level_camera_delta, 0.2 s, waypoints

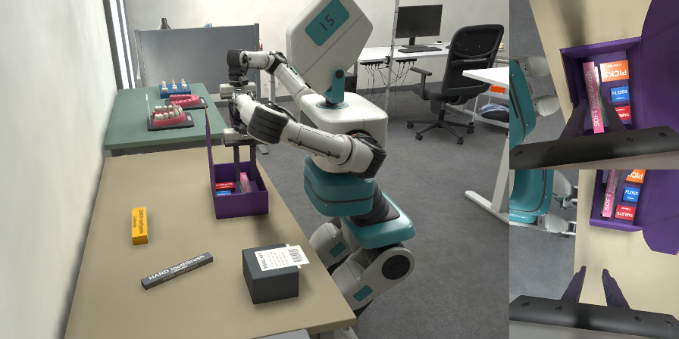R -72 515 1542, 0 100 0, -99 0 -17, 39. L -48 602 1289, -1 100 0, -99 -1 -16, 37. Base. Camera 1482, -1 41 91, 100 3 0

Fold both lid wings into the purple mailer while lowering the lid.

R500500500500501500500 L500457500501500499500 B499500500
